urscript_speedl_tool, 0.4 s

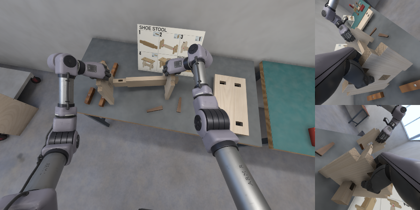R 74 655 454, -18 93 33, -98 -15 -13, 18, tips 15 29 124, 22 62 126, 5 62 125, -12 62 122, -31 62 109. L -305 627 406, -4 94 33, -100 -4 -1, 18, tips 16 -27 125, 22 -61 125, 5 -60 125, -12 -59 122, -30 -58 109. Base. Camera 831, 0 93 36, 100 0 0

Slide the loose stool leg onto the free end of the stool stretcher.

speedl(in_tool([0.000, 0.000, 0.000, 0.00, 0.00, 0.00]), a=5) # right
rq_move(246) # right
set_thumb([0.000, 0.000, 0.000]) # right
set_index([0.000, 0.000, 0.000]) # right
set_middle([0.000, 0.000, 0.000]) # right
set_ring([0.000, 0.002, 0.002]) # right
set_little([0.000, -0.001, -0.002]) # right
speedl(in_tool([-0.015, -0.014, 0.021, -0.06, -0.02, -0.13]), a=5) # left
rq_move(247) # left
set_thumb([0.000, 0.000, 0.000]) # left
set_index([0.000, 0.000, 0.000]) # left
set_middle([0.000, 0.000, 0.000]) # left
set_ring([0.000, 0.000, 0.000]) # left
set_little([0.000, 0.000, 0.000]) # left
set_base([0.000, 0.000, 0.000])
